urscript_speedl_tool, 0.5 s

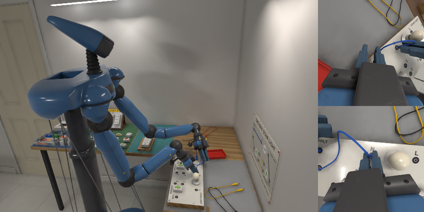R 177 825 989, 52 85 4, 8 0 -100, 10. L 261 818 1091, 19 68 -70, -82 -29 -50, 19. Base. Camera 888, -2 36 93, 100 6 0

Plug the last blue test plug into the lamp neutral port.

speedl(in_tool([-0.025, 0.004, 0.030, 0.00, -0.05, 0.00]), a=5) # right
rq_move(255) # right
speedl(in_tool([0.000, 0.000, 0.000, 0.00, 0.00, 0.00]), a=5) # left
rq_move(203) # left
set_base([0.000, 0.000, 0.000])
